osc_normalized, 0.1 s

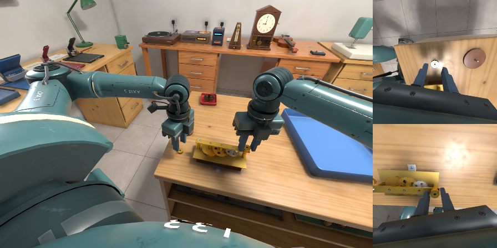R 447 88 87, 0 -1 -100, 64 -77 0, 27. L 356 283 48, -1 0 -100, 99 10 -1, 34. Base. Head 38 42. Camera 95 51 449, 59 46 -67, 61 -79 0

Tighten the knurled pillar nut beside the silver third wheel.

[0.000, 0.000, 0.000, -0.002, -0.001, 0.006, 0.76, 0.000, 0.000, 0.000, 0.000, 0.000, 0.000, 0.39, 0.000, 0.000, 0.000, 0.000, 0.000]
